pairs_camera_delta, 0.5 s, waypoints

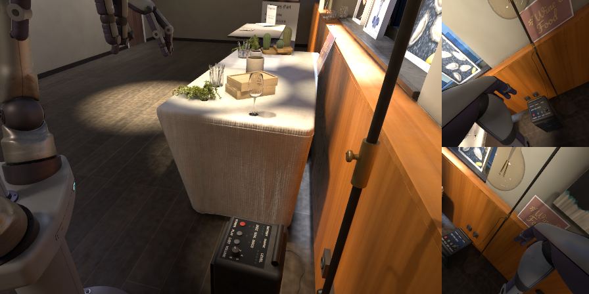R -178 -139 337, -1 87 49, 100 4 -5, 106, tips 16 -12 136, 28 115 137, 5 116 138, -18 116 134. L -193 -235 684, -1 87 49, -100 -4 5, 106, tips 17 12 136, 28 -115 137, 5 -116 138, -18 -116 134. Camera 1332, 1 -87 -49

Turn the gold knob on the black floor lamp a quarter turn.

R: position x=+22 y=+15 z=+8 rotation rx=-0.1 ry=-4.0 rz=-5.5 grip=-19 thumb thumb_x=+0 thumb_y=+12 thumb_z=+1 index index_x=-1 index_y=-14 index_z=+0 middle middle_x=+0 middle_y=-13 middle_z=+0 ring ring_x=+1 ring_y=-13 ring_z=+0
